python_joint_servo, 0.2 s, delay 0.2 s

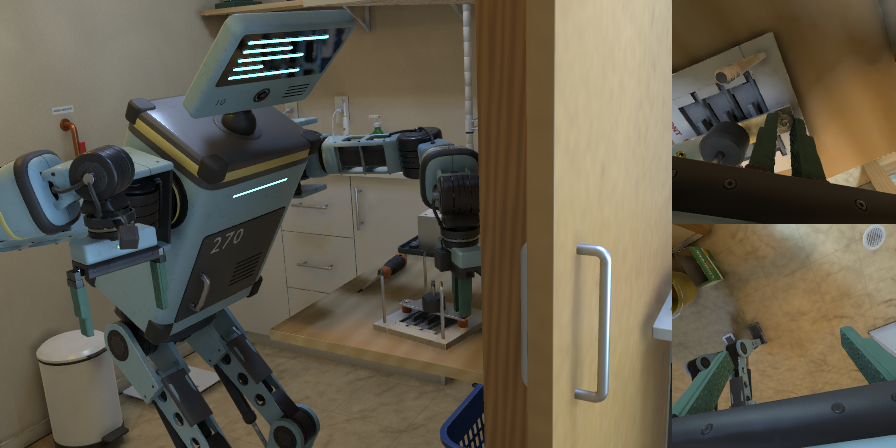R joints 108 104 -55 129 107 -105 39, 295 -467 172, 0 0 -100, -19 -98 0, 110. L joints 125 7 -99 64 -83 85 -76, 599 24 50, -1 1 -100, 73 -68 -1, 14. Torso joints 352. Base. Camera 1112 -1091 542, -55 79 -26, 83 55 -7
right.servo_j([1.883, 1.822, -0.965, 2.254, 1.865, -1.825, 0.676])
right.gripper.move(0.110)
left.servo_j([2.184, 0.116, -1.722, 1.115, -1.441, 1.485, -1.335])
left.gripper.move(0.014)
torso.move(0.352)
base.move(0.000, 0.000, 0.000)

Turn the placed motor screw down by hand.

right.servo_j([1.880, 1.824, -0.971, 2.256, 1.861, -1.819, 0.675])
left.servo_j([2.199, 0.112, -1.758, 1.113, -1.410, 1.462, -0.420])
torso.move(0.354)
